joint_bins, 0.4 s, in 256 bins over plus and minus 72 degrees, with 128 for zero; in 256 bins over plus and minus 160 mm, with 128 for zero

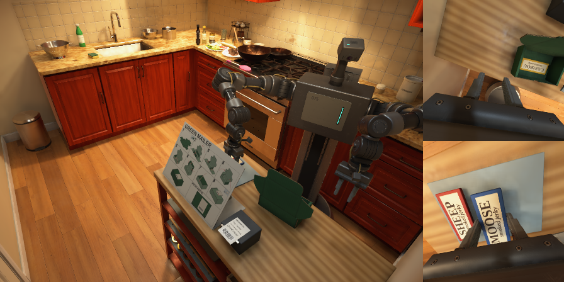R joints 110 39 -122 105 -67 10 -1, 516 -314 45, 0 0 -100, 43 90 0, 54. L joints 123 24 -117 93 -69 21 -32, 593 203 197, 17 -4 -98, -19 -98 0, 40. Torso joints 655. Base. Camera 1447 141 924, -69 -43 -58, -55 84 3

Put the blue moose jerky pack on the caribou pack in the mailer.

136 117 135 125 121 139 157 111 128 128 128 127 128 128 127 92 128 128 128 128
